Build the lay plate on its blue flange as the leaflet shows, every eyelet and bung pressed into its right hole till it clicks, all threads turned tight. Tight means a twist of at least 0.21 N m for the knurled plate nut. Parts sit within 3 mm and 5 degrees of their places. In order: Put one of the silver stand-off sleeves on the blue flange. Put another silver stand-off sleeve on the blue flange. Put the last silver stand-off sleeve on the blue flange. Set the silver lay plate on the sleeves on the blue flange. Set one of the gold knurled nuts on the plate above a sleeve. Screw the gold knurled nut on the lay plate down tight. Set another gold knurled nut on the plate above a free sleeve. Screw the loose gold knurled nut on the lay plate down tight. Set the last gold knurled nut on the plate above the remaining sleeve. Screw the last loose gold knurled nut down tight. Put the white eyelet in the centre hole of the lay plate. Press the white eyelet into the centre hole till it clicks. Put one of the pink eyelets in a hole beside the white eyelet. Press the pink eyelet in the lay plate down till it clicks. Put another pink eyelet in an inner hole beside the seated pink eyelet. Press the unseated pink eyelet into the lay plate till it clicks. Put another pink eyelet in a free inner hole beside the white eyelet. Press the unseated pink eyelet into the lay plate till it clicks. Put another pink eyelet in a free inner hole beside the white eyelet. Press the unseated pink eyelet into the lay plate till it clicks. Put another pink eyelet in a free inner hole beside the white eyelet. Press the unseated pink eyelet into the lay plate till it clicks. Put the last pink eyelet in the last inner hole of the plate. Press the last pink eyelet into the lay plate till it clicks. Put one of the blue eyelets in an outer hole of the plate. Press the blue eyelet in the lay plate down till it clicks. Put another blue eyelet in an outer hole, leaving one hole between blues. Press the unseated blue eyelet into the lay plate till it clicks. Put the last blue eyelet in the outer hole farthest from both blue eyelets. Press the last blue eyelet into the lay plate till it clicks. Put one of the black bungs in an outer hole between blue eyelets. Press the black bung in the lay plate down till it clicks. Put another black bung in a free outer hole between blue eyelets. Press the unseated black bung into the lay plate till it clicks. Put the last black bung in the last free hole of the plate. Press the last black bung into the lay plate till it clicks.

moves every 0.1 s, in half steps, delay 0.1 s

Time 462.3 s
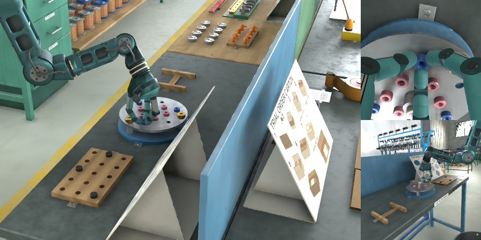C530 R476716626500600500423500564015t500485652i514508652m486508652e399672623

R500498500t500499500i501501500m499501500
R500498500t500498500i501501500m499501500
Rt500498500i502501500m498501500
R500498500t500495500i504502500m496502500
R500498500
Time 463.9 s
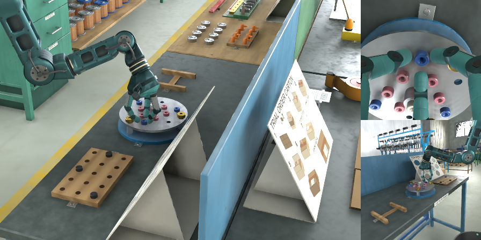C530 R476714626500600500423500564025t500479652i518510653m482510653e400671623

R500496500t500504500i495497500m505497500
Rt500504500
R500500500t500504500i495497500m505497500
Rt500504501i495497500m505497500
R500502500t500504501i495497500m505497500
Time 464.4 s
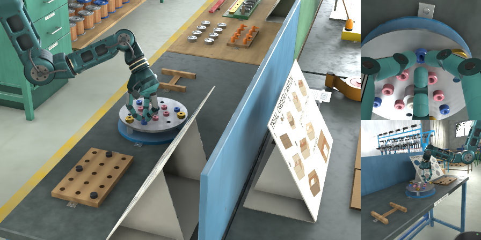C530 R476713626500600500423500564012t500485652i512507653m488507653e400671623

R500504500t500505500i495497500m505497500
R500506500t500506500i495497500m505497500
R500510500t500506499
R497514500t500502499i496498498m504498498
R493522499t500505497i492496496m508496496
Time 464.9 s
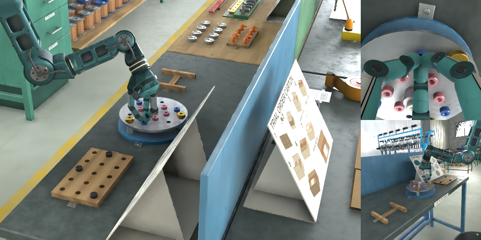C530 R476714626500600500423500564000t500491653i507504654m493504654e400671623

R490530499
R490534499
R490534499t500505498
hold
Rm507496497
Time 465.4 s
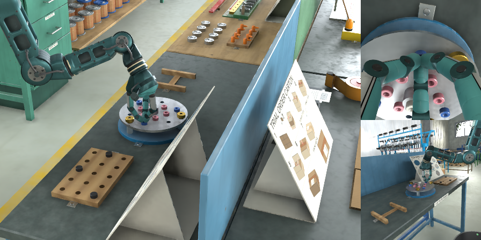C530 R476715626503600501423502564000t500492653i506504653m494504653e399672623

Ri494496497
R493532499t500504498m506496497
R497518500t500500499i499499498m501499498
R502498501t500492500i507504500m493504500
R503478500t500486500i513508500m487508500
R498458496t500487500i513507500
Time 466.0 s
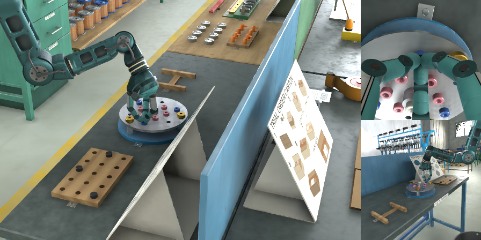C530 R476714626500600500423500564005t500488652i509505652m491505652e399672623

R478450473500502500500
R456452446500506500500
R444468425500508500500
R439488415499508502500
R436504412499508502500i499500500
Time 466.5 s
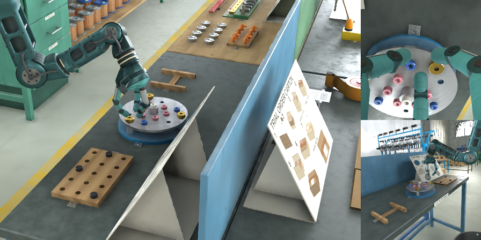C530 R468704614501600500426500567029t500478652i520512652m480511653e396673620

R434514414499508502500
R441534422500506500500
R451558434500506500500
R467576458499506502500
R483582480
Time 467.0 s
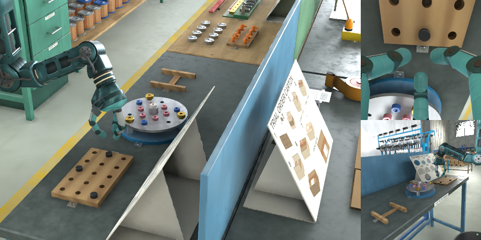C530 R453713595500600501430499572028t500478652i519511652m480511653e380675618

R495570493
R501552498
R502526501
hold
hold
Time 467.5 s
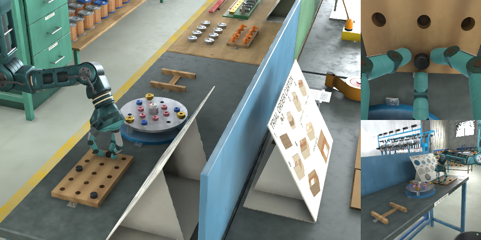C530 R452726593500600500431500572028t500478652i519511652m481511652e376675619

hold
Rt500502500i498499500m503499500
Rt500505500i496498500m504497500
hold
Rt500505500i496498500m505497500
Rt500505500i496498500m505497500
Rt500505500i496498500
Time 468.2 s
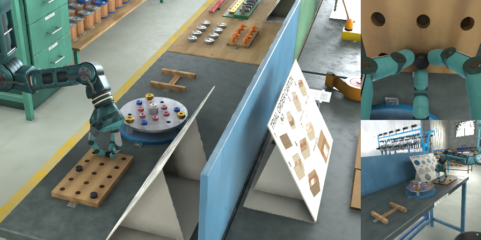C530 R452726593500600500431500572019t500482652i516509652m485509653e375675619

Rt500502499i497498498m503498498
Rt500506496i491495494m509495494
Rt500511494i485491491m515491491
Rt500513493i484491490m516491490
R500496500t500512494i485491492
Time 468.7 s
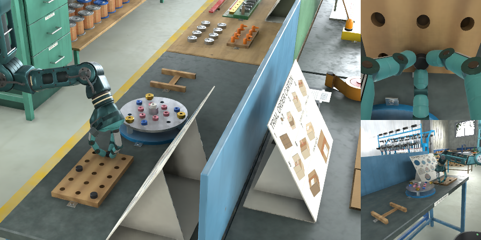C530 R452726593500600500431500572015t500484652i514508652m487508652e375675619

R500478500
R502452501m515491491
R508424512
R516408527
R531416553
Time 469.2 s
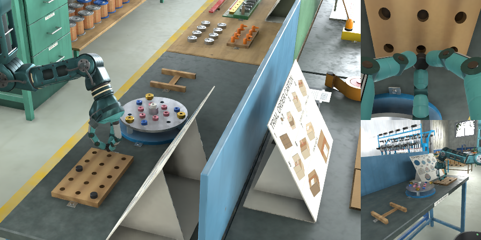C530 R452717594500600500431500572015t500485652i514508652m487508652e377675618

R542438579
R552462596
R557480602
R557492605
R556498604
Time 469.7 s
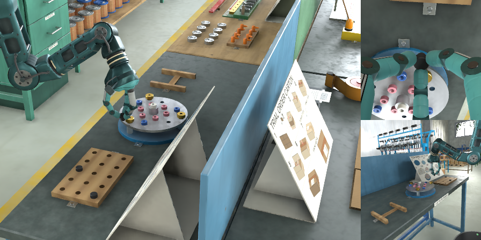C530 R463702614500600499431500572014t500485652i514508652m487508652e392673620

R556500604
R557500602501500498500
R557502602
R557504602
R554510602
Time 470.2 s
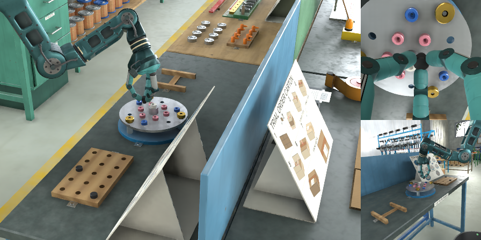C530 R478702641500600499431500572014t500485652i514508652m487508652e408668631

R551516597
R539526574
R526530546
R510522519
R502508504
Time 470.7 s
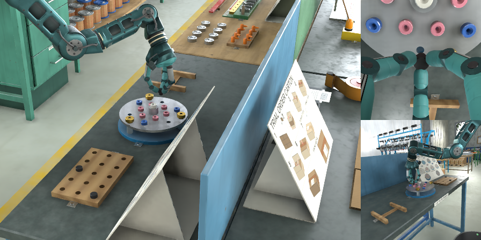C530 R489708662500600499431500572014t500485652i514508652m487508652e420659643

hold
hold
R500512500
R502524501
R500528500
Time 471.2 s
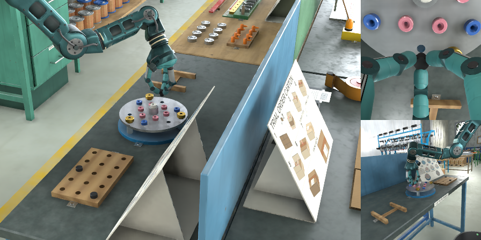C530 R489709663500600500431500572014t500485652i514508652m487508652e420659643

R500524500
R500522500
R500518500
R500510500
hold
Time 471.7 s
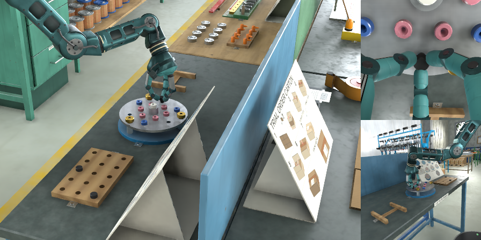C530 R489715663500600500431500572014t500486651i514508652m487508652e420659643

hold
Rt500517490i475485482m524486483
Rt500526483i465480470m534481471
R498510499t500526483i464480469m535481471
R497516497
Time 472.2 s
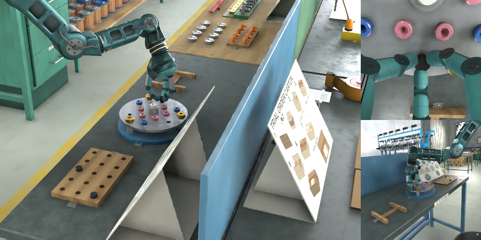C530 R489715663500600500431500572013t500487650i514508652m487508651e420659643

R497518497m535481470
R496520499m535481470
Rm535481470
Rt500524485m535481471
R498508499i464480470m535481471
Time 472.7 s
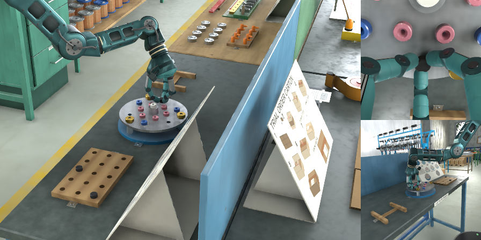C530 R489717663501600500431501572012t500488650i514508651m487508651e420659642

R500502500i465481470m535481471
R500500500i464480470m536481471
Ri464481470m536481471
Ri464481470m536481470
Ri464481469m536481470
Rt500518489i471485479m529485479
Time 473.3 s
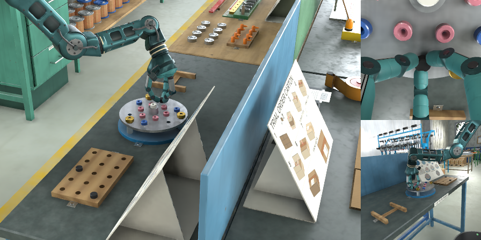C530 R489717663500600500431500572013t500488650i514508651m487508651e420659643

R500500500t500507497i489494495m511494495
R500498500t500499500i500500501m500500501
Rt500499500i501500500m499501500
Rt500498499i501501499m499501499
R500500500t500498499i501501499m499501499
Rt500495500i504502499m495503499
R500498500t500493501i505503500m494503500
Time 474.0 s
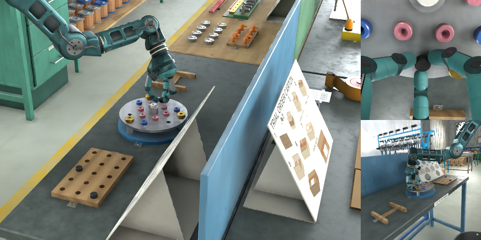C530 R489717663500600500431500572019t500484650i517510652m484509652e420659643

Rt500493502
R500498500i502501501
R500496500
R500490500t500499501
R500484500
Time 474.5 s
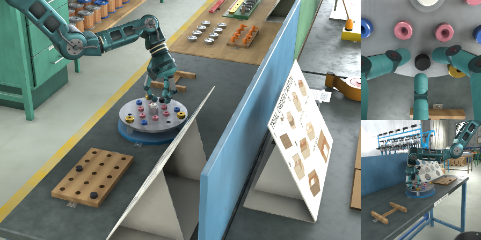C530 R489716663500600500431500572032t500477652i521512652m479512652e420659643

R500486500
hold
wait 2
R500498500t500505500i496497500m503498501
R498496499
R498494499t500505500i496497500m504498500
